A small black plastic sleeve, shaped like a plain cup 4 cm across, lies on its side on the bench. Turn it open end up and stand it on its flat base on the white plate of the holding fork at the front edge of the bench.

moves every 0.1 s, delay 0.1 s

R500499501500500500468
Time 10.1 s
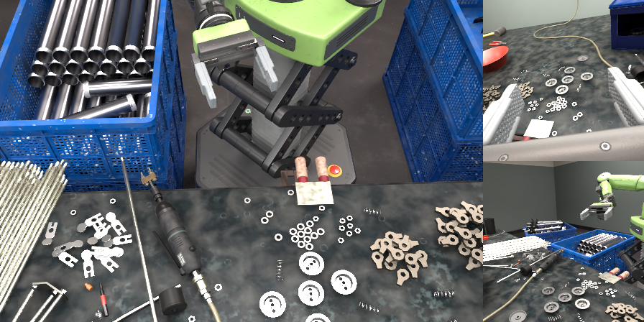C553 R502637388532518407405504468094e445598485

R497501495501500501500
R491504485504500503500
R485507473507500505500
R479510463510500507500
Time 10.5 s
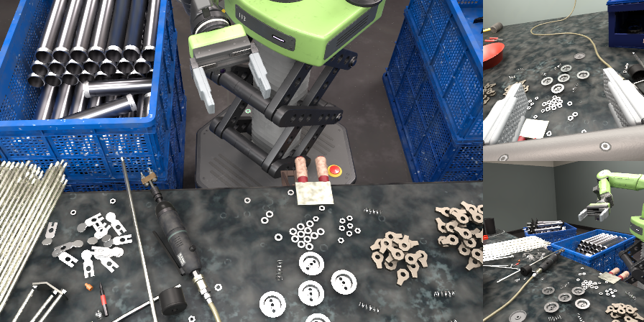C553 R500639384532522408405503468077e446595482

R476512458511501507500
R474513456511501508500
R474514457511501508500
R475515457511501508500
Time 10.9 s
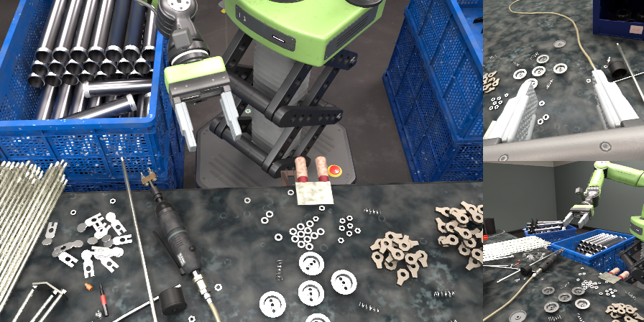C553 R490644366529539412405498468062e453582466

R476516458511501508500
R477518458511501508500
R477521458512501508500
R479524459512501508500
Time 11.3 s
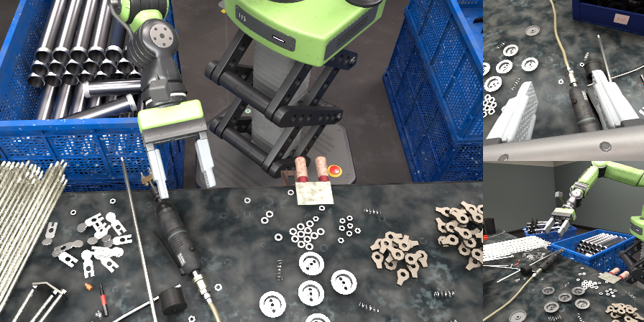C553 R480652348523555420406493468062e460581450

R482525462511501508500
R487527467510501507500
R492526475508501506500
R496523483506501505500
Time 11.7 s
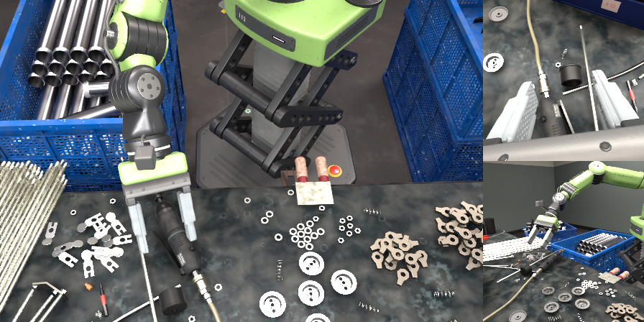C553 R473662332517569429406488467062e470590433

R498515492504500504500
R499507498
R500501501
hold
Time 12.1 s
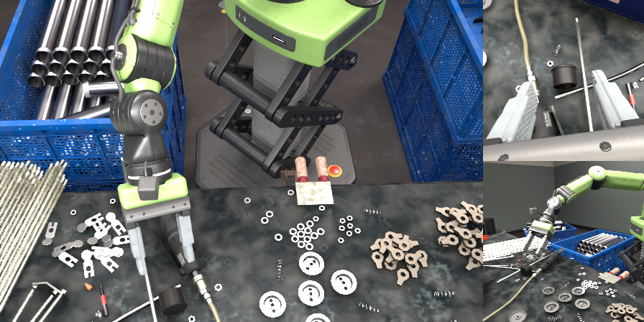C553 R472668328514573433407486466062e475596426

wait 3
R500498502
hold
hold
R500498502
hold
R500500500500501500491
R501507496
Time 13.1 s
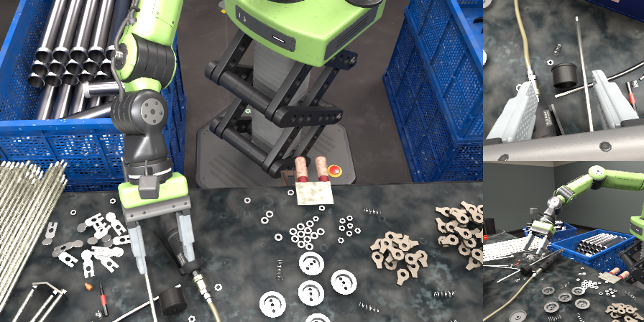C553 R472668329513573432407486466062e475596426

R501516492500502500500
R500522489499503500500
R501525488499503500500
R501522489
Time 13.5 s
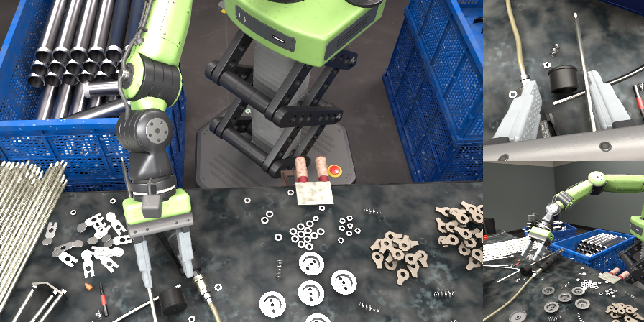C553 R472675325512572432406486469053e478603423

R501517492500501500500
R500511495
R500507498
R500502499
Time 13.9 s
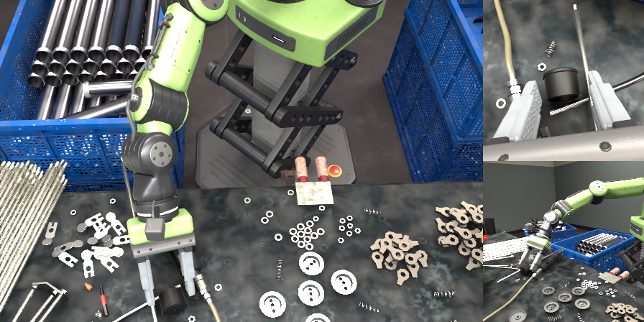C553 R473683321511573432405486470053e483613419

hold
hold
R500498502500500500477
hold
R500498501
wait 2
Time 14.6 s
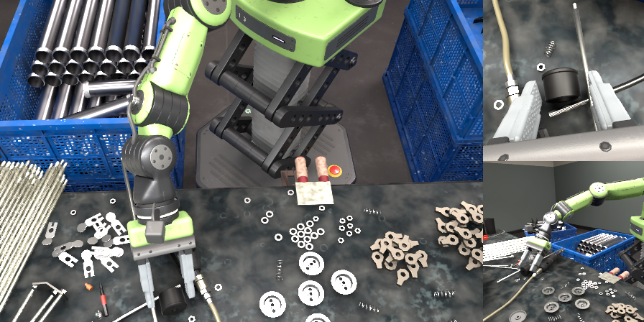C553 R473683321511573432405486470053e484615418

hold
hold
hold
R502488505
R506477509499499501500
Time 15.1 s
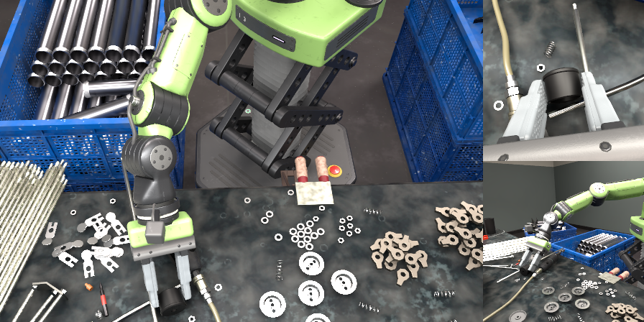C553 R473683320511573432405486470040e484615418

R513465517500494506500
R522463524501488513500
R526467527501481521500
R527476527502475526500
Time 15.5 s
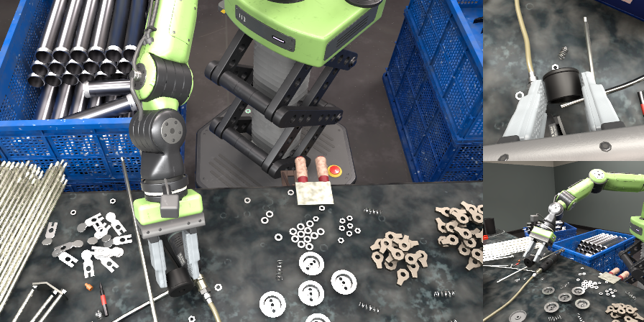C553 R478672326509573432410478463040e479597423

R527483526503472529500
R526486525502472530500
R526489525502472529500
R527491525502472529500
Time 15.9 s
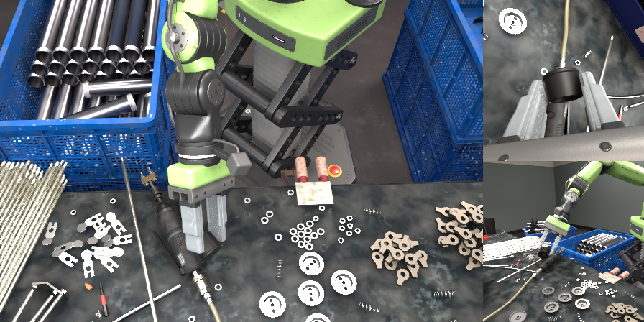C553 R489664337504577437444449435040e486578425

R527493525502472530500
R528494525502473530500
R527496525502473529500
R527497524502473529500
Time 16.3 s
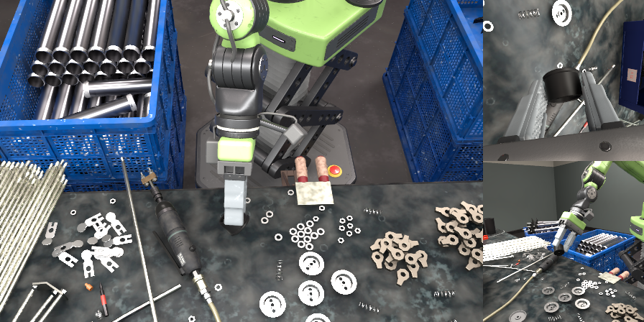C553 R500661347495579438499438421040e498566426

R528499524502472529500
R528500524501473530500
R528503523501473529500
R528505523501473529500
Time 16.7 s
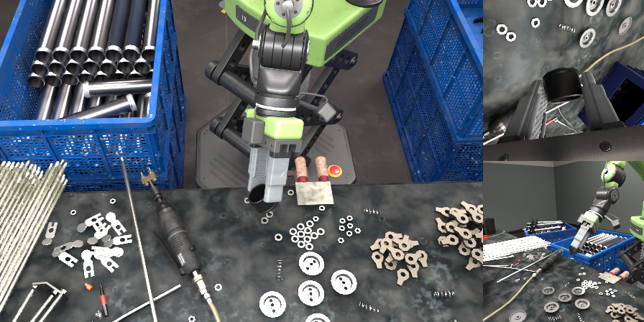C553 R511661356487576437554451431040e511561426

R528508523502473529500
R530512525502474529500
R532520526501478524500
R533527526500484518500
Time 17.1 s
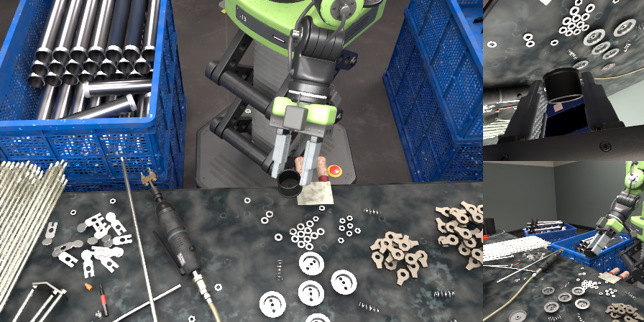C553 R523665366482571432590484459040e526562423

R526531521500491510500
R517530514
R508525508
R503517504
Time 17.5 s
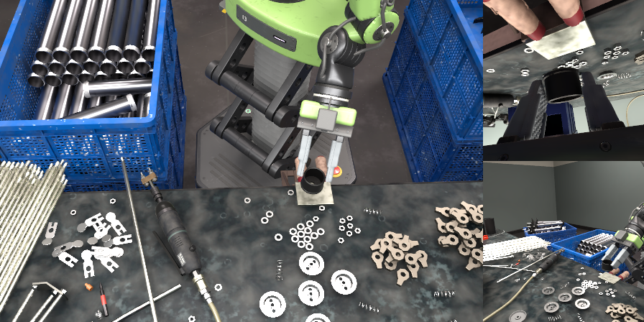C553 R534677374481569430597500474040e545576417

R500508502
R500502501
hold
hold
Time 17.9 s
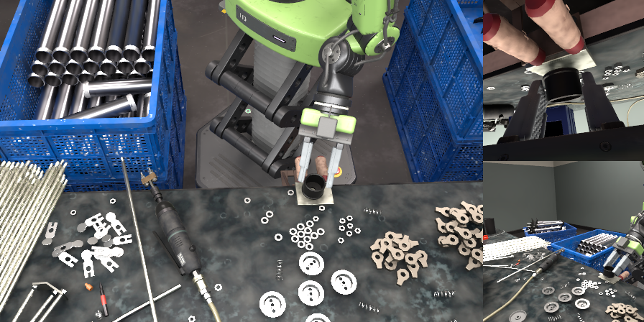C553 R535682375481569430597500474040e548581416

hold
R500500501
R500502501
R500503501
R500503501
R500503501
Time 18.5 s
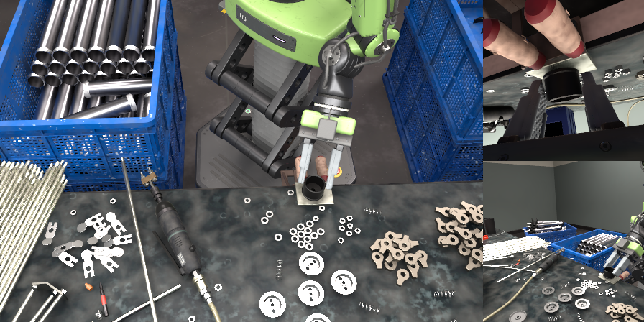C553 R535683375481569430597500474040e548582415

R500504502
R500499501500500500500
hold
hold
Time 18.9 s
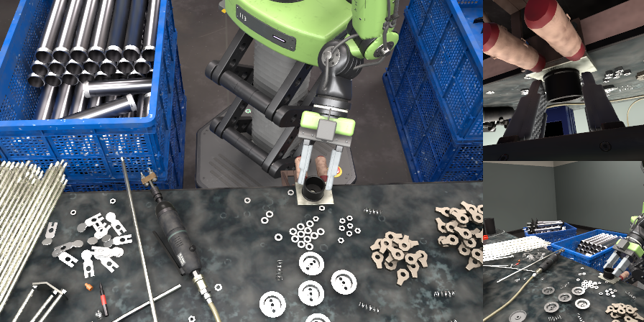C553 R535684375481568429597499474040e549584415

hold
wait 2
R500498502500500500520
hold
hold
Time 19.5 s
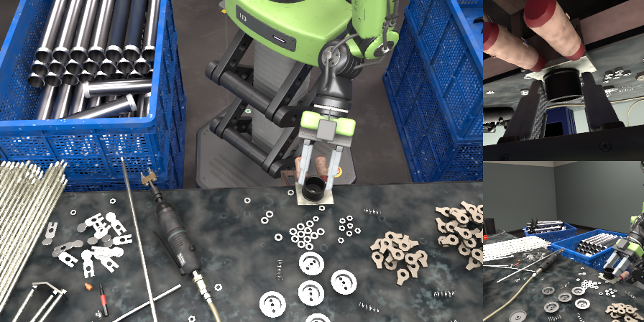C553 R535683374481568429597499474040e548583415

R500499501
hold
R500494504
R501487508
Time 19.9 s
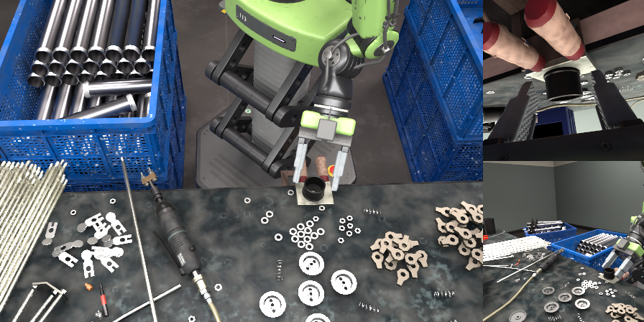C553 R535683375481568429597499474060e548583415

R503479513
R504472516
R505467518
R504466518
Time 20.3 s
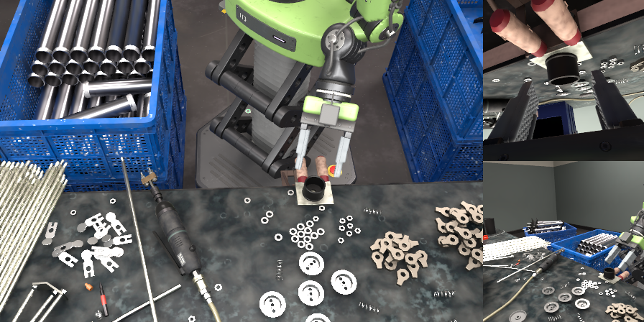C553 R536676379482568429597499474060e551576419

R504470516
R503475513
R502485508
R500493504
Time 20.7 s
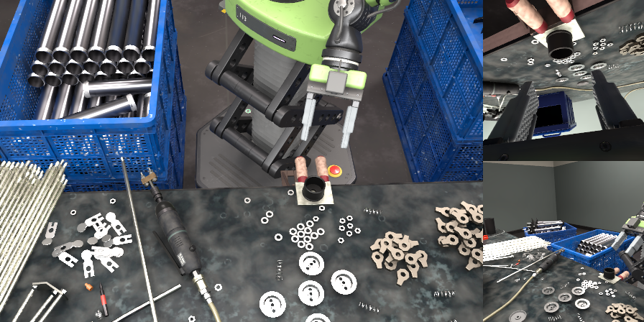C553 R538664385482568429597499474060e553564427

hold
hold
hold
hold
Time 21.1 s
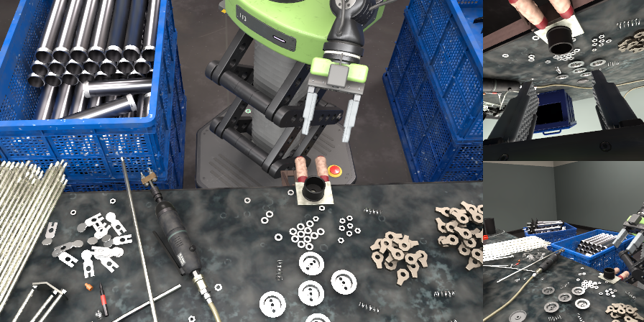C553 R538662386481568429597499474060e553563429

hold
hold
hold
hold
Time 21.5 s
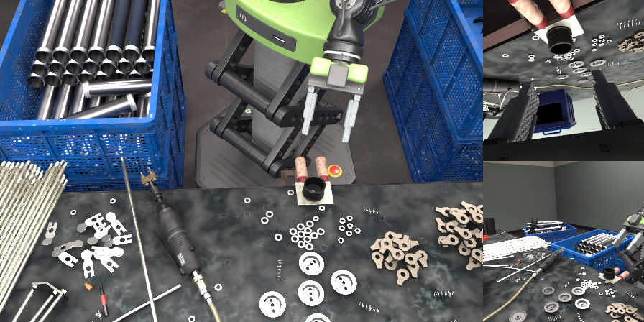C553 R538662386481568429597499474060e553563429

R500499501
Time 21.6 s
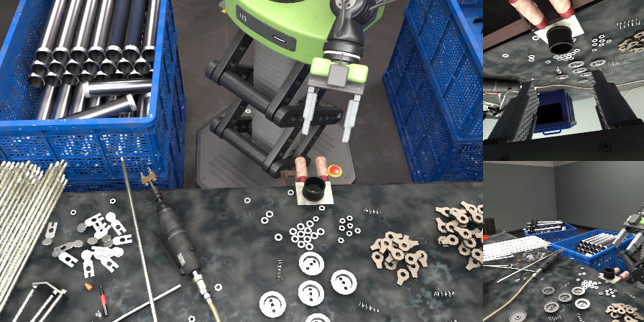C553 R538662386481568429597499474060e553563429

done
